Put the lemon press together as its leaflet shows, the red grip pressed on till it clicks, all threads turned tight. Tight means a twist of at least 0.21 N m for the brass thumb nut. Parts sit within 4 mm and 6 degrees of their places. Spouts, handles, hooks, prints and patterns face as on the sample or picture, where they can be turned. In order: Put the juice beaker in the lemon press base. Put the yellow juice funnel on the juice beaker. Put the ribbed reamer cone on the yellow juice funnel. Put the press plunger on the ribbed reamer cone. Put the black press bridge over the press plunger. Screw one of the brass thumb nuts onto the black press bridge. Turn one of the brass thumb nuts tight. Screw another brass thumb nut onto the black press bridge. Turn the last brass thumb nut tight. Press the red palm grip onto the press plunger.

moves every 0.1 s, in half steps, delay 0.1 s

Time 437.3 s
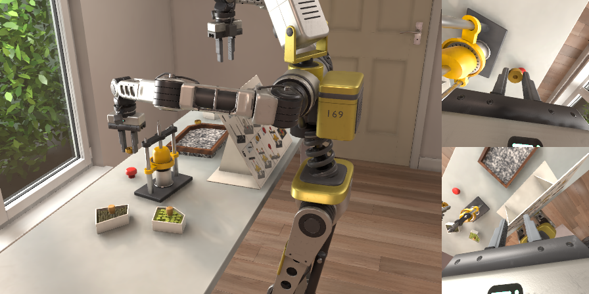C523 R501594653500600501580500560035e552554702 L424653609500600500403500525029e465589551

L562426534502472499500
L568426525500472500500
L575430516499472498500
L580434506499472498500e517448479
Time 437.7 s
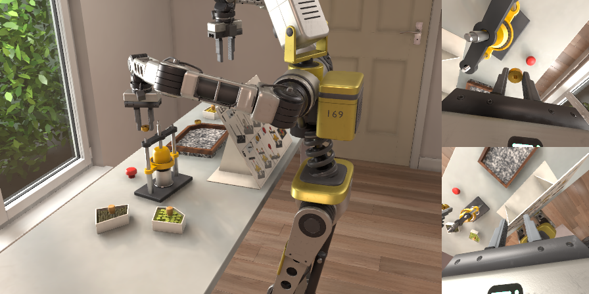C523 R501594653500600501580500560035e552554702 L438637615499600500400499505029e468579549

L585446495502472499500e518450472
L585462488500474500500
L563494488499480498500
L538520492501486497500
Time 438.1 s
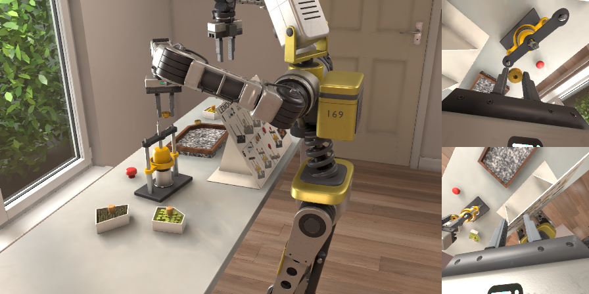C523 R502594653500600501580500560035e552554702 L455629613499600500401499487029e471571543

L515522497
L503508498500498500500
hold
L500500500
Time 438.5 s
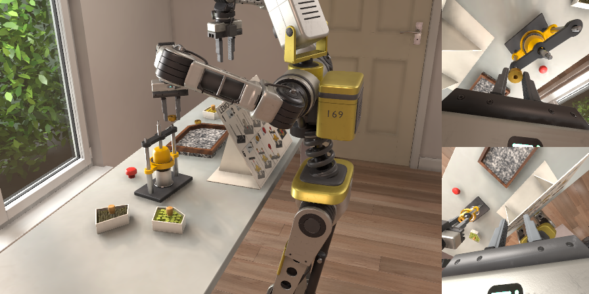C523 R501594653500600501580500560035e552554702 L457632613500600500401500483029e471571542

L500502500
L500508500
L501514497
L501516497
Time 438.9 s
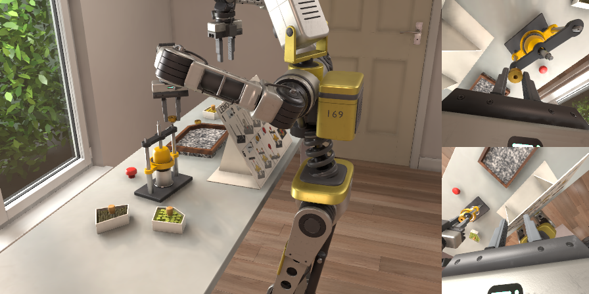C523 R501594653500600501580500560035e552554702 L457634613500600500401500483029e470572542

L500516500
L500516500
L502516499
L502510499
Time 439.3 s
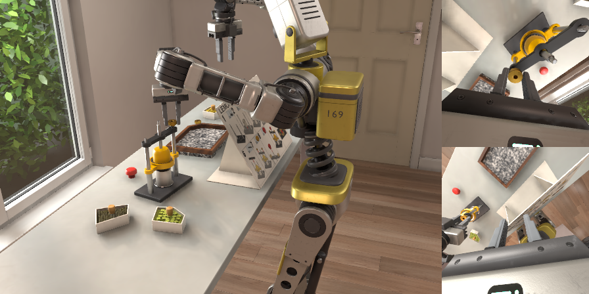C523 R501594653500600501580500560035e552554702 L457637613499600501401500484029e470573542

hold
hold
L502502499499542498500
L502502499499584498500
